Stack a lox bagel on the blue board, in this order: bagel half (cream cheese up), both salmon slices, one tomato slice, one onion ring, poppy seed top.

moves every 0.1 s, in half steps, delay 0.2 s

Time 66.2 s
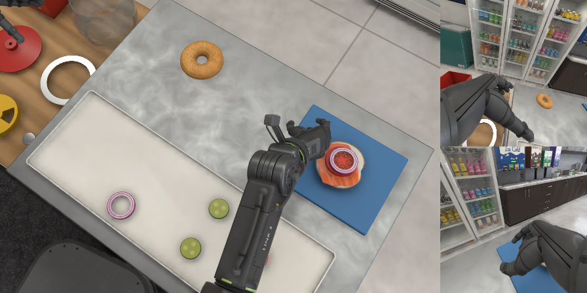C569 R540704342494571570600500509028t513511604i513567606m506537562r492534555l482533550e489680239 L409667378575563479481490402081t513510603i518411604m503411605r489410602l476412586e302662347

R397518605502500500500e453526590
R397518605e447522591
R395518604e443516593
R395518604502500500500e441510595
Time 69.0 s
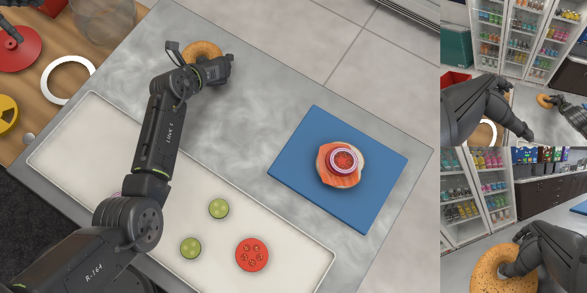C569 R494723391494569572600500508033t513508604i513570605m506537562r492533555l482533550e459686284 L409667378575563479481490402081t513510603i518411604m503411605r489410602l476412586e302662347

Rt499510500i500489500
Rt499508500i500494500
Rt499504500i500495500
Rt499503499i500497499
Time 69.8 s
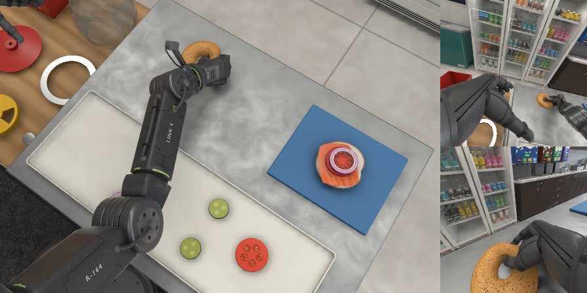C569 R494723391494569572600500508010t514523604i513554605m506537562r492533555l482533550e459686284 L409667378575563479481490402081t513510603i518411604m503411605r489410602l476412586e302662347

R500500498t499502500i500498500m500500497l501500498
R500490498r500500498
R500478498500500502500t499503499i500497499r500501499
R502456500499500510500t500505499l500501499e520488496
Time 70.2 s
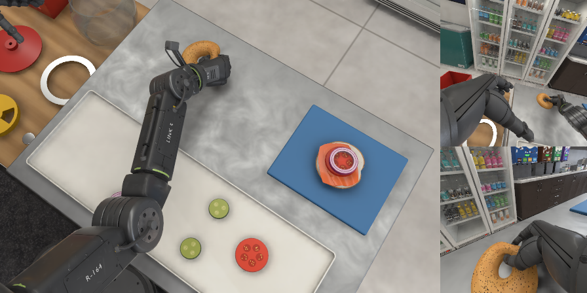C569 R494723391494569572600500508006t514525604i513550605m506537557r492533552l483533547e459686284 L409667378575563479481490402081t513510603i518411604m503411605r489410602l476412586e302662347

R504436498498502520500e530480497
R511416493499500532500t500503500i500498500m500500501e538474498
R517406486498500538500t500502500l500500501
R529410473498500540500t500501500i500499500m500500502r500500501
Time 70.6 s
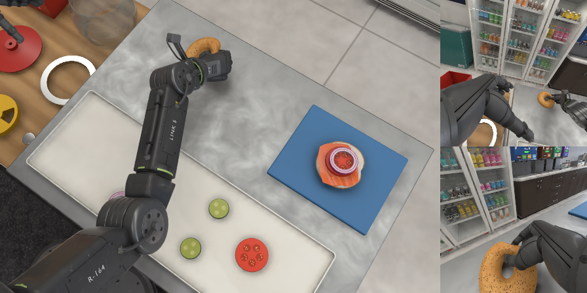C569 R495717391490569571600506508005t513526604i513550605m506537557r492534551l482534546e461685283 L409667378575563479481490402081t513510603i518411604m503411605r489410602l476412586e301662347

R534424465496498538500i500498500
R529448469497498528500m499500502r500500502l500499501
Rl500499501
Rt501503499
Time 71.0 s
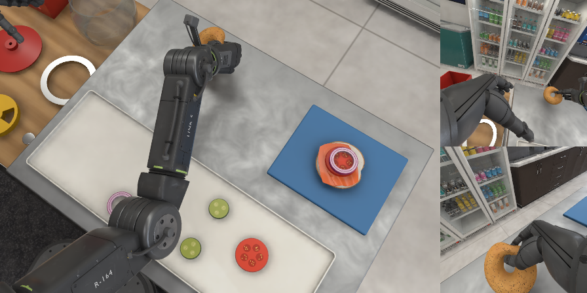C569 R498704387476567570596526507006t512525605i513550606m506537559r492534552l482534547e467682282 L409667378575563479481490402081t513510603i518411604m503411605r489410602l476412586e301662347

Rm500500501l500500501
hold
Rr500500501
Rm500500501
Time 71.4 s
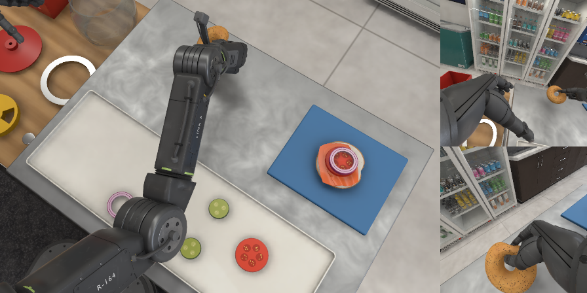C569 R500701386473566570595531508005t512526604i513550606m505537560r492534553l482533548e469681281 L409667378575563479481490402081t513510603i518411604m503411605r489410602l476412586e301662347

hold
R500502498
hold
hold
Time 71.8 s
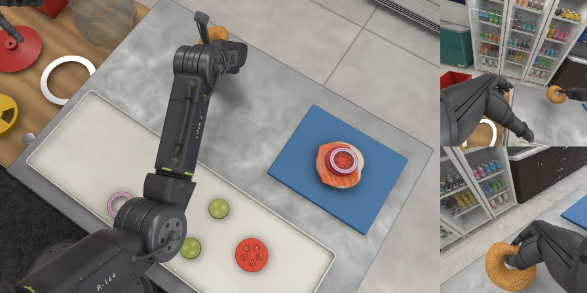C569 R500701386473566570595531508005t512526604i513550606m505537561r492534554l482533549e469681281 L409667378575563479481490402081t513510603i518411604m503411605r489410602l476412586e301662347

R523496474500504502500
R547492450500506504500
R574484425501510506500
R589480408501512506500
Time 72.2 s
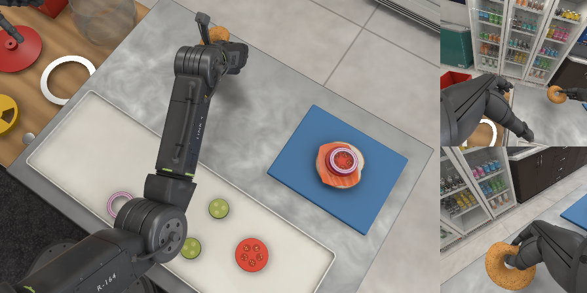C569 R501701385473566570595531507005t512526604i513550606m505537561r492534554l482533549e469681281 L409667378575563479481490402081t513510603i518411604m503411605r489410602l476412586e301662347

R598480399501514506500e553500431
R601480395501514508500
R603480393499514508500
R603482393499514508500
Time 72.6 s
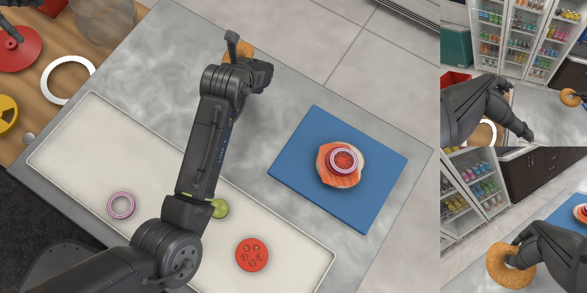C569 R515698371476565572594534501005t512526604i513550606m505537561r492534554l482533549e475682272 L409667378575563479481490402081t513510603i518411604m503411605r489410602l476412586e301662347

R603482393499516508500
R603488393501516508500
R603488393501516508500
R603492393501514508500
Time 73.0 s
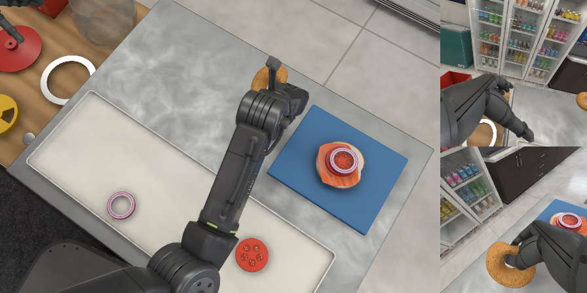C569 R531695355478564574592539494005t512526604i513550606m505537561r492534554l482533549e483681261 L409667378575563479481490402081t513510603i518411604m503411605r489410602l476412586e301662347

R603494393499514506500
R603500393499514506500e533470449
R603506393499516506500
R601514395499516508500
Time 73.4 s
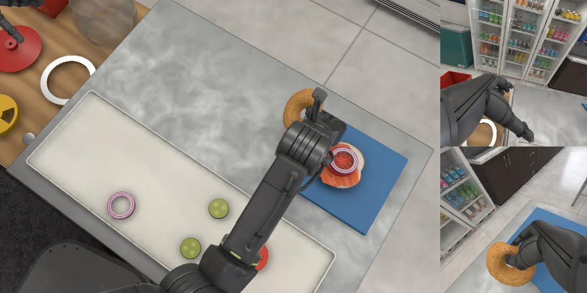C569 R547694339481563576590542487005t512526604i513550606m505537561r492534554l482533549e487679252 L409667378575563479481490402081t513510603i518411604m503411605r489410602l476412586e302662347

R589530406499514508500
R572546421501514506500
R547556448
R525558470500506500500
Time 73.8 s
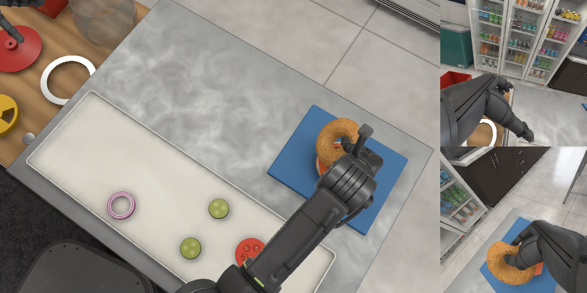C569 R563697324485562577586546480005t512526604i513550606m505537561r492534554l482533549e492675246 L409667378575563479481490402081t513510603i518411604m503411605r489410602l476412586e302662347

R509550487495504487500t500501500
R505540494493502473500
R500532498488502461500
R500528498486500454500
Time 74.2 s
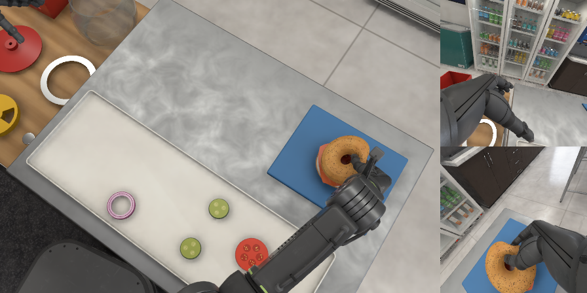C569 R568705319488562577586545477005t512526604i513550606m505537561r492534554l482533549e492675245 L409667378575563479481490402081t513510603i518411604m503411605r489410602l476412586e302662347

R496526500487500450500
R494522501488500453500l500500501
R494516501491500465500t500498500i500503500
R496508502496500480500t500490500i499512500m500500501r500500501
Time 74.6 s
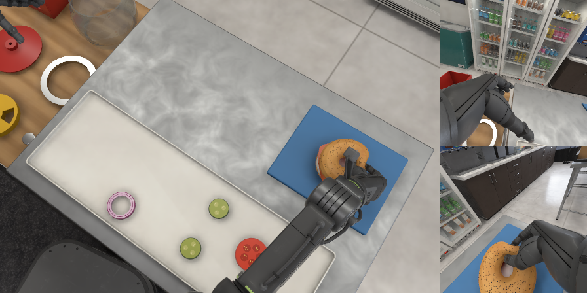C569 R568709318504569573594521474005t512525604i513550606m505537561r492534554l482533549e489680242 L409667378575563479481490402081t513510603i518411604m503411605r489410602l476412586e302662347

R498504500t500486500i499517500
Rt500487500i500515500
hold
hold
